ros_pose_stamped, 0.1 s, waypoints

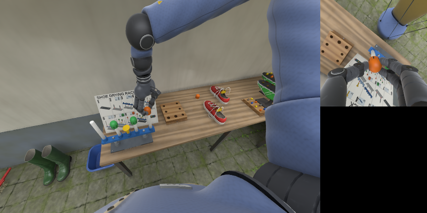R 526 -13 326, -2 1 -100, -64 77 2, 23, tips 0 -22 174, 15 24 177, -15 23 177. Base. Head -10 47. Camera 132 -18 763, 67 -11 -74, -17 -99 0
pose: {position: {x: 0.5259, y: -0.0135, z: 0.3256}, orientation: {x: 0.338, y: -0.941, z: -0.008, w: 0.007}}
gripper: {position: 0.0229}
thumb: {thumb_x: 0.0000, thumb_y: -0.0219, thumb_z: 0.1745}
index: {index_x: 0.0152, index_y: 0.0237, index_z: 0.1771}
middle: {middle_x: -0.0152, middle_y: 0.0232, middle_z: 0.1772}
base: {forward: 0.0000, left: 0.0000, turn_left: 0.000}
head: {pan: -0.169, tilt: 0.827}

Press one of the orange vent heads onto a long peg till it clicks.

pose: {position: {x: 0.5261, y: -0.0182, z: 0.3235}, orientation: {x: 0.338, y: -0.941, z: -0.008, w: 0.008}}
gripper: {position: 0.0083}
thumb: {thumb_x: 0.0000, thumb_y: 0.0176, thumb_z: 0.1518}
index: {index_x: 0.0152, index_y: -0.0096, index_z: 0.1622}
middle: {middle_x: -0.0152, middle_y: -0.0100, middle_z: 0.1620}
base: {forward: 0.0000, left: -0.0001, turn_left: -0.001}
head: {pan: -0.157, tilt: 0.817}
